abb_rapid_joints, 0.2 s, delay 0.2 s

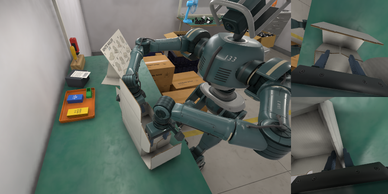R joints 88 26 -97 80 -75 88 -125, 467 -104 52, -28 6 -96, -4 -100 -5, 23. L joints 89 30 -91 86 -89 87 -34, 508 120 86, -1 -3 -100, 100 0 -1, 61. Torso joints 333. Base. Camera 736 382 632, -38 -64 -66, -87 49 3
T_ROB_R: MoveAbsJ [87.8,25.9,-97.2,80.0,-75.1,88.4,-125.2], vmax, fine, tool0;
T_ROB_R: g_MoveTo 23.2;
T_ROB_L: MoveAbsJ [88.9,29.9,-91.2,86.4,-89.4,86.9,-33.8], vmax, fine, tool0;
T_ROB_L: g_MoveTo 61.2;
Set_torso [332.8];
Set_base [0.0,0.0,0.0];

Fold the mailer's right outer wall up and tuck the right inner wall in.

T_ROB_R: MoveAbsJ [85.5,22.3,-98.4,72.3,-71.6,94.5,-129.5], vmax, fine, tool0;
T_ROB_R: g_MoveTo 18.1;
T_ROB_L: MoveAbsJ [88.2,29.6,-91.7,85.6,-89.7,86.5,-34.3], vmax, fine, tool0;
T_ROB_L: g_MoveTo 61.4;
Set_torso [331.7];
Set_base [-0.1,0.0,0.0];
